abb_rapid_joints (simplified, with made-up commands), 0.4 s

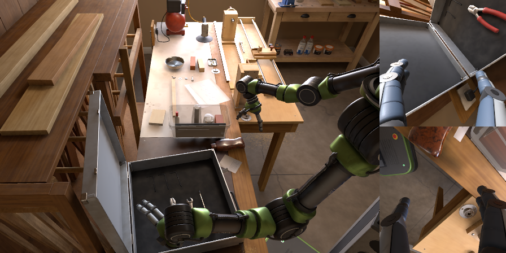R joints 0 39 36 0 -116 0, 600 -220 85, 0 0 -100, 100 0 0, 126, tips 0 -75 146, 12 74 147, -12 74 147. L joints 56 14 102 10 -110 -55, 464 592 264, 78 -3 -63, -62 3 -78, 126, tips 0 75 145, 12 -74 147, -12 -74 147. Torso joints 816. Camera 98 817 1108, 49 -53 -69, -73 -69 1
T_ROB_R: MoveAbsJ [0.0,39.2,36.5,0.0,-115.6,0.0], v10, fine, tool0;
T_ROB_R: g_MoveTo 126.1;
T_ROB_R: Set_thumb [0.0,-74.8,145.6];
T_ROB_R: Set_index [11.5,73.6,146.7];
T_ROB_R: Set_middle [-11.5,73.6,146.7];
T_ROB_L: MoveAbsJ [56.2,13.8,102.3,10.3,-109.7,-54.5], v10, fine, tool0;
T_ROB_L: g_MoveTo 126.1;
T_ROB_L: Set_thumb [0.0,75.5,145.2];
T_ROB_L: Set_index [11.5,-73.8,146.8];
T_ROB_L: Set_middle [-11.5,-73.6,146.7];
Set_torso [816.2];

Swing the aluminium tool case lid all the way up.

T_ROB_L: MoveAbsJ [58.0,14.6,83.0,8.9,-93.1,-60.9], v300, fine, tool0;
T_ROB_L: Set_thumb [0.0,76.0,145.0];
T_ROB_L: Set_index [11.5,-73.9,146.2];
T_ROB_L: Set_middle [-11.5,-74.1,146.4];
